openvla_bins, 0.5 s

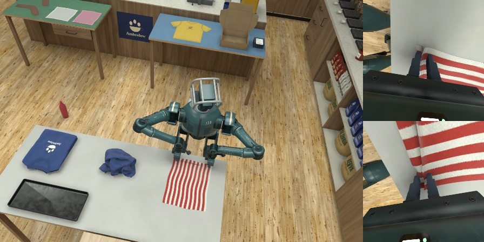R -31 289 2150, -6 66 75, -19 73 -66, 16. L 212 334 2133, -8 66 75, -17 73 -66, 15. Base. Camera 2618, 7 -66 -75

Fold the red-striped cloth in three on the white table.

128 128 128 127 128 128 11 128 128 128 128 128 128 18 128 128 128
